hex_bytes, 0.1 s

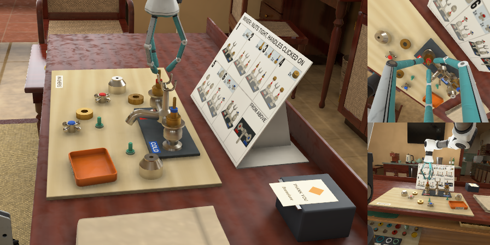R -37 468 1232, 1 100 0, 49 0 -87, 31, tips 0 -22 199, 19 11 199, -19 11 199. Base. Camera 626, 3 45 89, 100 -6 0

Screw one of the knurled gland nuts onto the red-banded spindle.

7FA7477E37FE7F671BB378007E880081680F8007EA808800800800800
